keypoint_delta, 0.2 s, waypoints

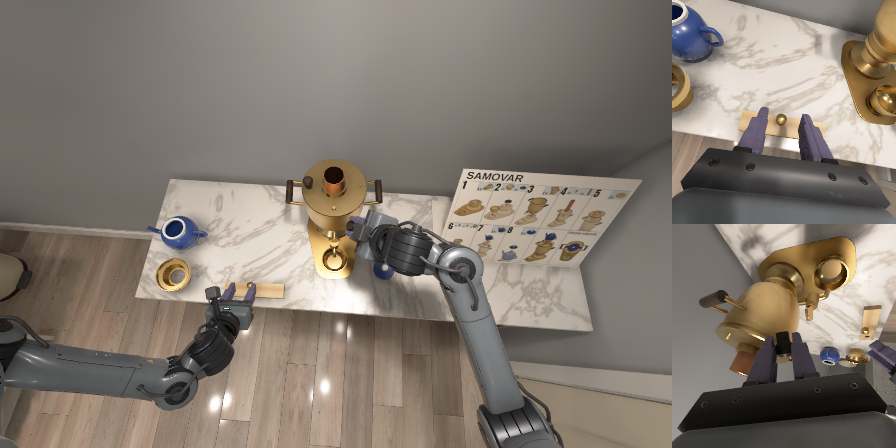R 43 674 253, -39 77 50, -32 40 -86, 24. L -243 823 134, 3 71 71, 100 0 -4, 44. Base. Head 5 69. Camera 917, 0 93 36, 100 0 0

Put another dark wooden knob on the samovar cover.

R512484517487497492494475535 L500500500 B500500500 E500500
